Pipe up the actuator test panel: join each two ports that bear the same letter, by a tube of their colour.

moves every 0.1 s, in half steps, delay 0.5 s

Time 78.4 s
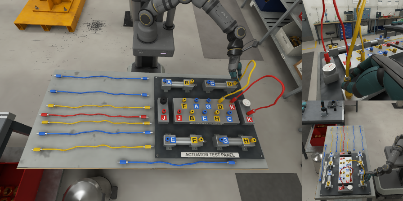C563 R619639355552568448430498428002t517530604i515550605m506538553e551589444

R494482502529500525500
R498486498t500498500i500499500
R500490498t498497500i499500500m500500504
Rt497498500i499501500m500500505
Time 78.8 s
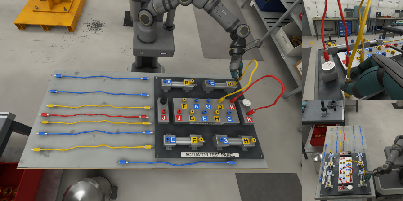C563 R619638355545577455430499428005t516527604i513553605m506537554e551591441

Rm500502504
Rt498499500i500501500m500500504
Ri500501500m499500504
hold
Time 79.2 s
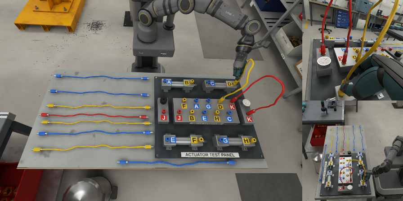C563 R618636356535587465430500428008t516525604i513553605m506536555e552596436

R500496496
R502492496t500503500i500498500m500500501
Rt499505500i500495500
R500496498
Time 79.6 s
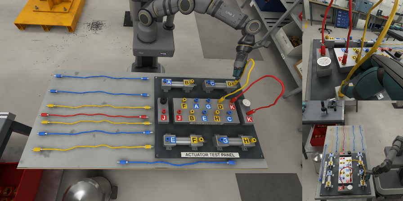C563 R618636356536587465430500428010t513523604i513555605m506537560e552596436

Rt500504500i501495500
Rt500504500i500495500
Rt500504500i500495500
Rt500504500i500495500
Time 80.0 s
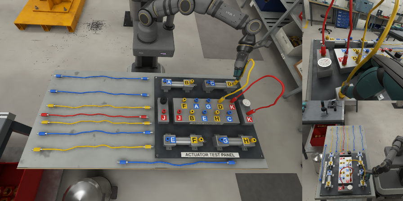C563 R619635355536587465430500428007t513525604i513554605m505537562e553597435

Rt501504499i501495499
Rt502514495i503485494m500500498
Rt502523490i504477489m500500497
Rt503525488i505475487
